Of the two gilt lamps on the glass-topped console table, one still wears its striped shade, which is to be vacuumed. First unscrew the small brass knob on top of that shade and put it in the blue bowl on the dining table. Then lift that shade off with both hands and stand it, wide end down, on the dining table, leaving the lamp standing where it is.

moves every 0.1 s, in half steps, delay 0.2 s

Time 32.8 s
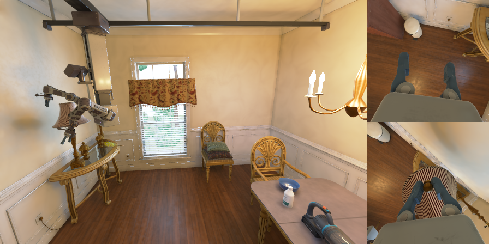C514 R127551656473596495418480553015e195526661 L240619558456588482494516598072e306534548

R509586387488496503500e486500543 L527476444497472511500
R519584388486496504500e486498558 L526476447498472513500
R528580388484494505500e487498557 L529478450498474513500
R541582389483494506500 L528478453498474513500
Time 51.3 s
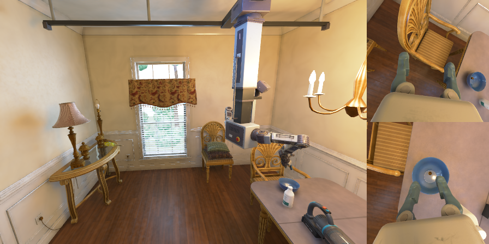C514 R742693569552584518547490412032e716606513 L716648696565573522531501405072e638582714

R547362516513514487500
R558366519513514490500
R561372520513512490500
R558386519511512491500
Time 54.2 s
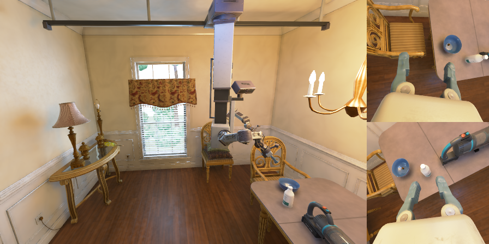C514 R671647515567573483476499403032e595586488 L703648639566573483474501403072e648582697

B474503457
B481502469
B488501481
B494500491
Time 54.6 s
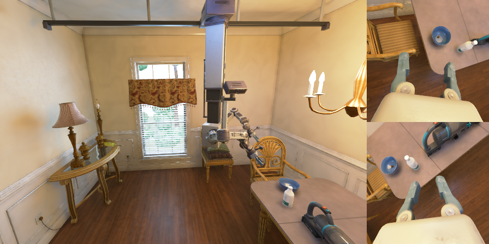C514 R642648508563573473461499408032e563586494 L693648625562573473459501409072e649582691

B496497492
B493493484
B486488471
B479484459
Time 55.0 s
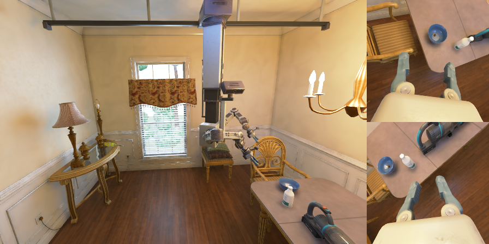C514 R635648506562573470457499410032e555586496 L691648622561573470455501411072e649582689

B473480449
B469477439
B465474431
B462472425
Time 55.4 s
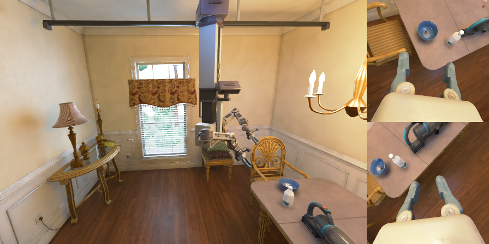C514 R614648498558573464448499415032e533586496 L682648606558573464446501416072e647582678

B459471422
B458470419
B458470418
B459471419
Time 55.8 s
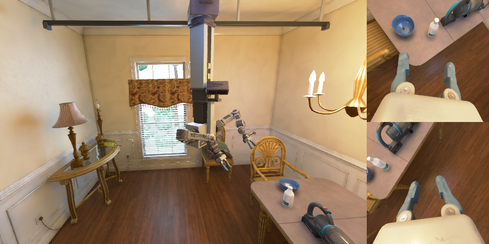C514 R570647488550573452431499427032e491586502 L660648580549573452429501429072e641582657

B460472422
B462473427
B466475433
B470478441
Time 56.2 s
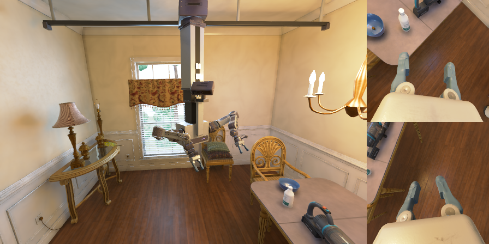C514 R521647488537573442416499445032e447586521 L629648556536573442415501448072e629582636

B475481451
B481485462
B487489473
B493494484
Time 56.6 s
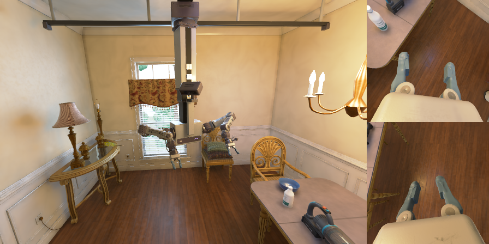C514 R484648496527573437408499461032e418586541 L603648544526573437407501463072e616582623

B497497492
B499494490
R500500500 B499487480
B498478467
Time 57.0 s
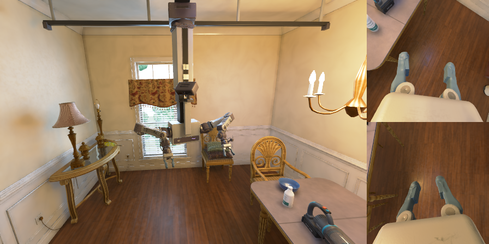C514 R473648499523573435406499466032e409586548 L594648541522573435405501469072e612582619

B496471455
B494464445
B493459437
B492454430
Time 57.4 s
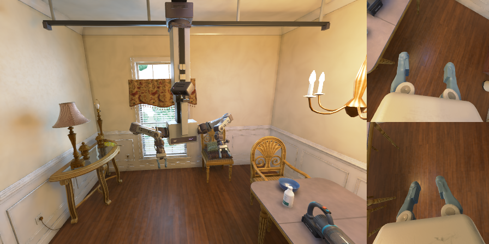C514 R456648500517573433403499474032e396586554 L580648531517573434403501477072e604582608

B491451424
B490449420
B490448418
B490448418
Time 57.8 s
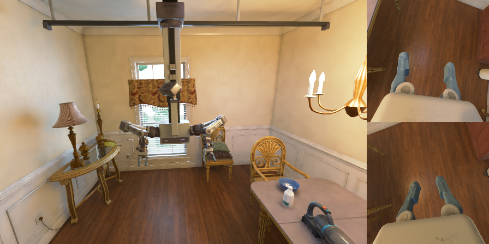C514 R414647509504573431400499494032e366586573 L542648515503573432400501496072e581582585

B491449420
B491452425
B492456430
B493460438
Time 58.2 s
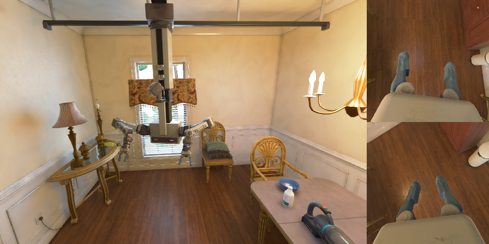C514 R368647529488573432401499517032e337586604 L494648506487573433402501520072e549582564

B495466446
B496472457
B497479467
B498487479
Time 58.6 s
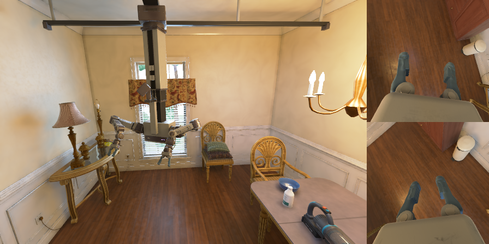C514 R337647553475573436406499535032e320586631 L456648506475573437407501537072e520582554

B499494490
B502496493
B507492485
B512485472
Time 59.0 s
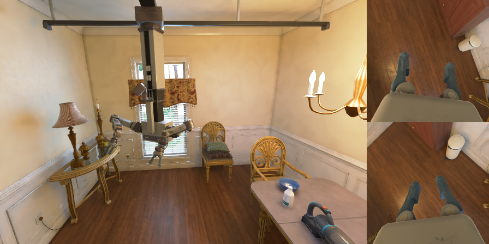C514 R326647563471573438409499541032e315586643 L442648508471573438410501544072e509582551

B516478459
B519471448
B522466439
B525462431
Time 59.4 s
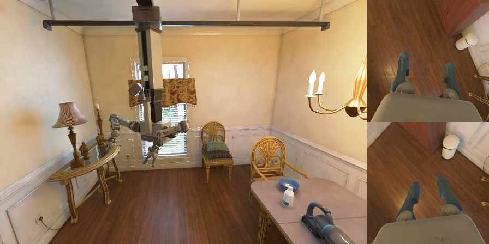C514 R315648569467573440412499548032e309586649 L427648506466573441414501550072e497582544

B527459425
B529456421
B529455419
B529455419
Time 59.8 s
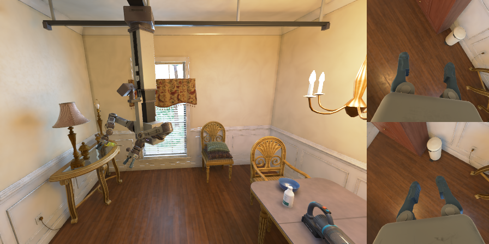C514 R287648590456573447423499564032e297586670 L385648507456573448425501566072e461582531

B528456420
B527458424
B526461429
B523465437
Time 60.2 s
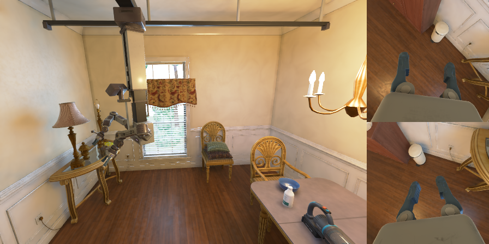C514 R259648622445573459440499580032e287586698 L335648519445573460442501582072e415582524

B520470446
B516476456
B512483467
B508489479
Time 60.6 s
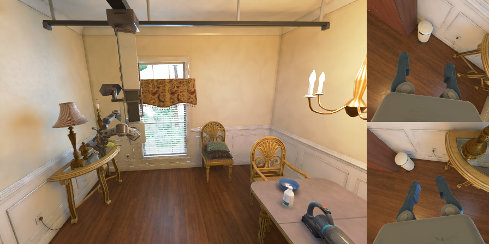C514 R243647652438573470456499590032e285586721 L298648536438573471458501591072e377582527

B504495490
B505499492
B511499485
B519497472
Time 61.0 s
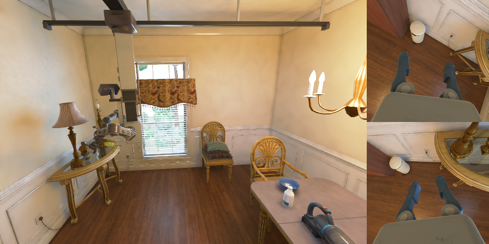C514 R238647664436573475462499593032e285586730 L285648545436573475465501594072e364582530

B527495459
B534493448
B541492439
B546491431
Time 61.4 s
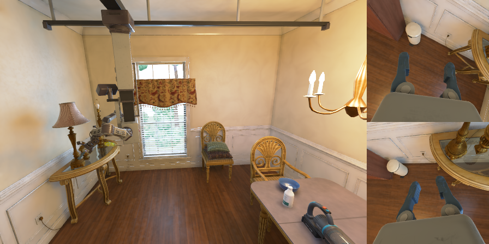C514 R234648671434573479469499595032e285586734 L272648549435573480472501596072e349582528

B549490425
B551489421
B553488419
B553488419
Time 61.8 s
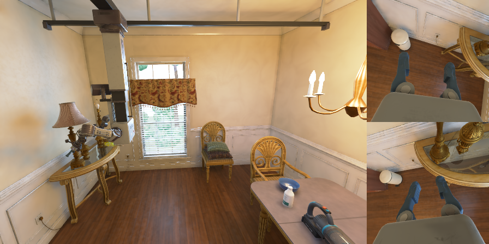C514 R223648692432573492488499599032e285586744 L237648565432573493491501600072e309582530

B552488421
B549489424
B545491430
B538499437
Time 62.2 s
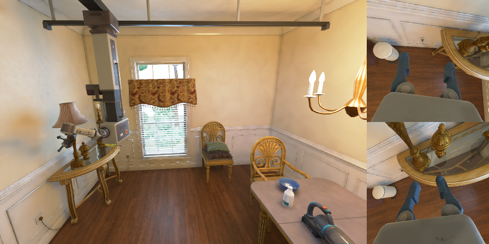C514 R216647720432573508511499599032e288586756 L200648593432573509514501599072e262582543

B531506447
B523510457
B516508468
B510505480
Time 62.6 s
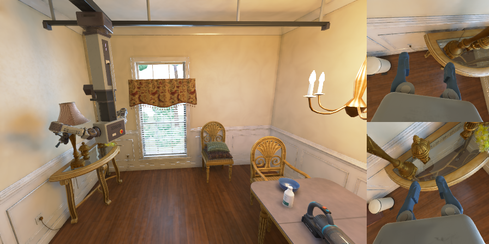C514 R216647741434573521529499596032e293586763 L176648619435573521532501595072e227582558

hold
hold
hold
hold
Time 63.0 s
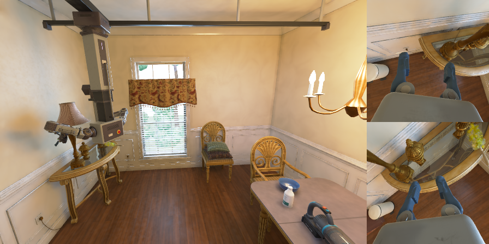C514 R216647745436573525536499593032e295586762 L169648626437573525538501592072e216582562

hold
hold
R500492500e500492500 L500492500e500492500
R500482500e500482500 L500482500e500482500
R500466500e500466500 L500466500e500466500
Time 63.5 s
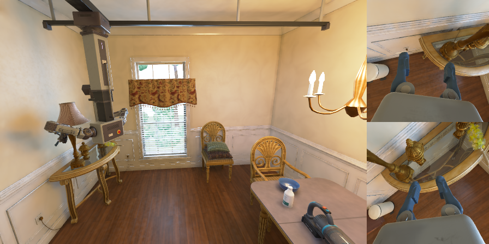C514 R217648745436573525536499593032e295586762 L169648626437573525538501592072e217582561

R500452500e500454500 L500452500e500454500
R500438500e502442499 L500438500e502442499
R500430500e503436498 L500430500e504436500
R500432500e503438498 L500432500e504438500
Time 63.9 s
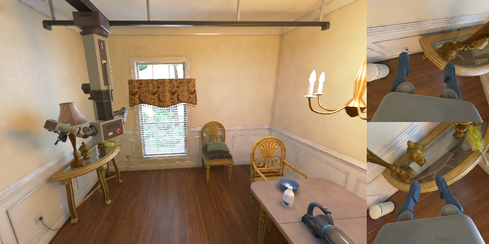C514 R217643745436573525536499593032e295582762 L169643626437573525538501592072e217578561

R500440500e502442499 L500440500e503442501
R500444500e500446500 L500446500e500446500
R500448500e498446501 L500448500e498446501
R500444500e500444500 L500444500e500444500
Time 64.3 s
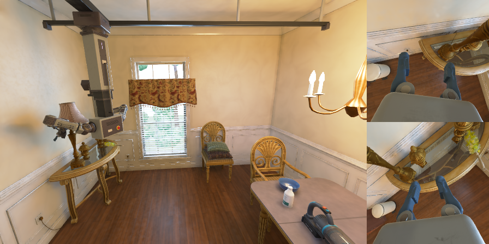C514 R217632745436573525536499593032e296572762 L169633626437573525538501592072e217568561

R500446500e500444500 L500446500e500444500
R500446500e500444500 L500444500e500444500
R500446500e498444501 L500446500e498446501
R500444500e498444501 L500444500e498444501
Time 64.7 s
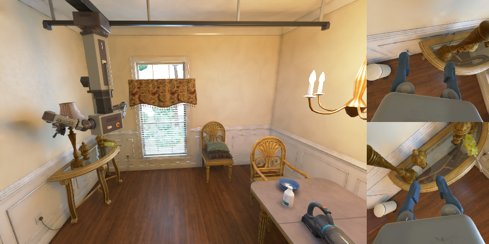C514 R217624745436573525536499593032e296563762 L169624626437573525538501592072e217559561

R500442500e500442500 L500442500e500442500
R500442500e500442500 L500442500e500442500
R500442500e500442500 L500444500e500442500
R500448500e498444501 L500450500e498444501
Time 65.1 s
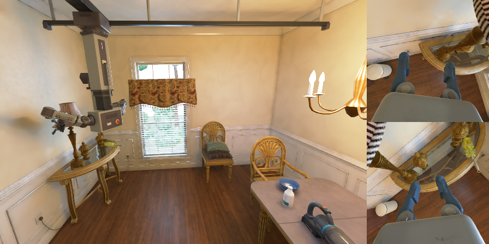C514 R217615745436573525536499593032e296554762 L169615626437573525538501592072e217550561

R500460500e497452502 L500460500e496452500
R500474500e497468502 L500474500e496468500
hold
R500496500
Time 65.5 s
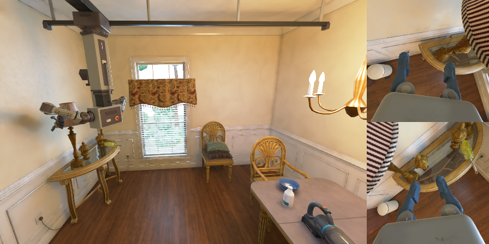C514 R217606745436573525536499593032e296545762 L169607626437573525538501592072e217541561

hold
hold
R486476504503498501500 L485476507499502503460
R470452509504496502500 L472450515499504505500
R453424512507494503500 L456420524498506508500
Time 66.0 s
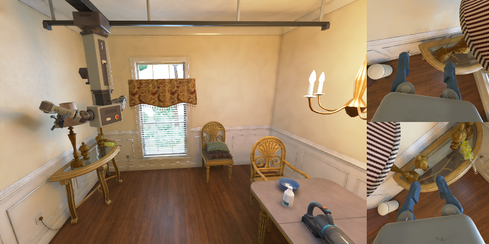C514 R216605745436573525536499593032e295543762 L169605626437573525538501592072e217539561

R444404512507492503500 L450400530496508509500
R441390510505490501500 L449386535496510509500
R438380505504490502500 L452376540497510507500
R439376499501490502500 L457370545500510504500
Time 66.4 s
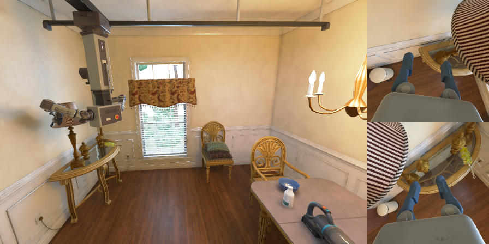C514 R211596747435571525533497594032e294539760 L164595629435571526540503591052e218535564

R439374492498490501500 L462366549503510501500
R439374483496490500500 L468368556504512500500
R438376474493490500500 L473370563507512496500
R433380466487490498500 L476376573509512492500
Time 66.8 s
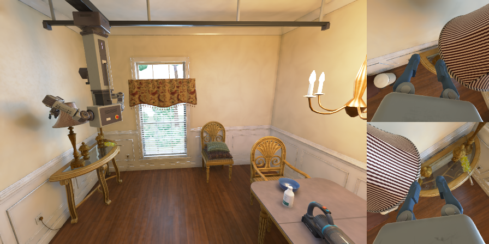C514 R201576747433571522528496596032e291531754 L156575635435570529545505589032e220527570

R427386460486492497500 L477382582510510489500
R417396454485494498500 L475394594512510488500
R406408452486496497500 L472408605512508488500
R395422446 L466426618511506491500
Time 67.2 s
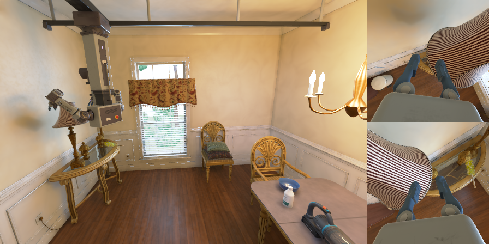C514 R190557742433573515523501597032e283523745 L152555646439571536551500586032e221521581

R389436443497502502500 L461442626
R391446435507502508500 L464458627505502504500
R400454430514500512500 L472470621502502511500
R421462431517498513500 L486478602499502514500
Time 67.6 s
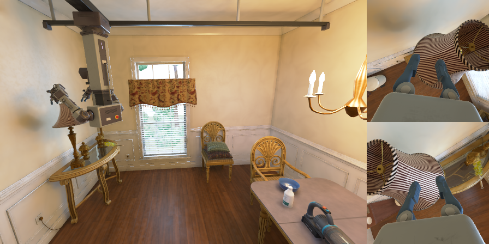C514 R175544734435575509521507598032e266520726 L147542664446573542554492584032e220518603

R443470441516496511500 L493486579499502514500
R467482461512498509500 L498490548
R483490480
hold
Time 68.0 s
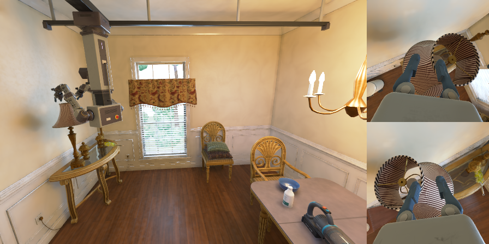C514 R161538723431571514520501598032e253527707 L144538681443570543556495583032e221525626

hold
hold
hold
R490520503499500503500 L490520503499502503500
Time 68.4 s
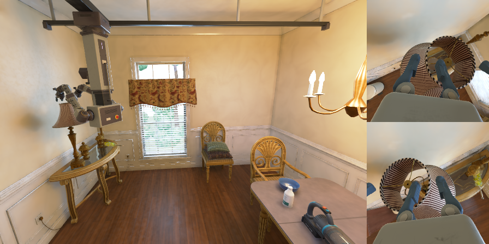C514 R159537721429569515520498598032e251528704 L144538684441568543556496583032e222527629

R483542503498502504500 L484538508499502505500
R473560502496502505500 L473556514497502507500
R469564502 L470560516499502505500
R467554503498502504500 L469552518
R468542505 L473540516
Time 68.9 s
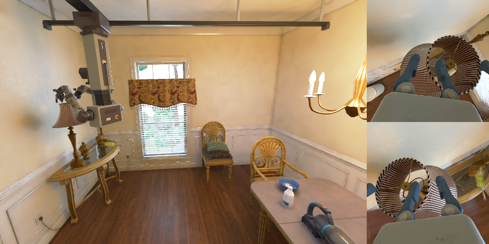C514 R157542721428568515520500598032e251529706 L142542685440567543556498583032e220527627

R474528506 L477528516
R477522504 L482520513
R485512502 L487514510
hold
